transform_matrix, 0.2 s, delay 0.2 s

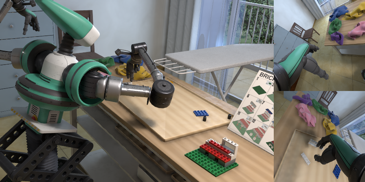R 491 -40 98, 0 0 -100, 54 84 0, 31, tips 15 24 124, 24 70 126, 6 70 125, -10 40 66, -21 39 60. L 196 471 289, -2 1 -100, -90 -43 2, 96, tips 15 12 123, 21 -106 124, 4 -106 125, -13 -107 122, -28 -104 102. Base. Camera -658 -1230 719, 66 65 -39, 72 -70 5
right matrix: -0.844 0.536 -0.002 0.491 0.536 0.844 -0.003 -0.040 0.000 -0.003 -1.000 0.098; gripper: 0.031; thumb: 0.015 0.024 0.124; index: 0.024 0.070 0.126; middle: 0.006 0.070 0.125; ring: -0.010 0.040 0.066; little: -0.021 0.039 0.060
left matrix: 0.426 -0.904 -0.020 0.196 -0.905 -0.426 0.006 0.471 -0.013 0.015 -1.000 0.289; gripper: 0.096; thumb: 0.015 0.012 0.123; index: 0.021 -0.106 0.124; middle: 0.004 -0.106 0.125; ring: -0.013 -0.107 0.122; little: -0.028 -0.104 0.102
base: 0.000 0.000 0.000

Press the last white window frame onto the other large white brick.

right matrix: -0.886 0.463 0.007 0.511 0.463 0.886 0.000 0.010 -0.006 0.003 -1.000 0.081; thumb: 0.015 0.023 0.124; index: 0.024 0.069 0.125
left matrix: 0.426 -0.904 -0.020 0.196 -0.905 -0.426 0.004 0.471 -0.012 0.016 -1.000 0.289
